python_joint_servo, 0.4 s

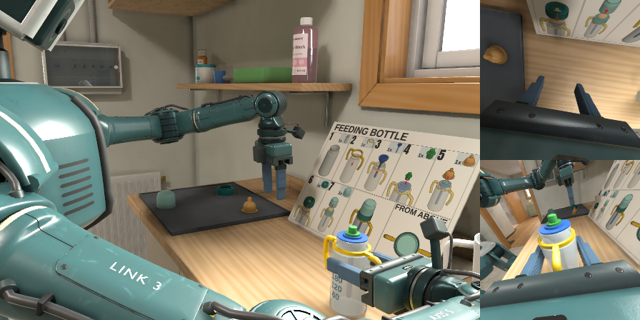R joints 66 26 -73 50 -25 84 -99, 533 -52 965, -30 95 -9, 95 30 1, 59. L joints 85 50 -74 92 86 -100 49, 509 273 993, 5 -1 -100, 15 -99 2, 60. Torso joints 374. Base. Camera 230 -571 1244, 22 96 -19, 97 -22 0
right.servo_j([1.152, 0.449, -1.268, 0.872, -0.435, 1.467, -1.726])
right.gripper.move(0.059)
left.servo_j([1.484, 0.870, -1.284, 1.604, 1.495, -1.742, 0.862])
left.gripper.move(0.060)
torso.move(0.374)
base.move(0.000, 0.000, 0.000)

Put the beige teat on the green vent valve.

right.servo_j([1.155, 0.452, -1.267, 0.880, -0.435, 1.463, -1.720])
right.gripper.move(0.046)
left.servo_j([1.449, 1.062, -1.287, 1.508, 1.491, -1.721, 0.776])
torso.move(0.371)
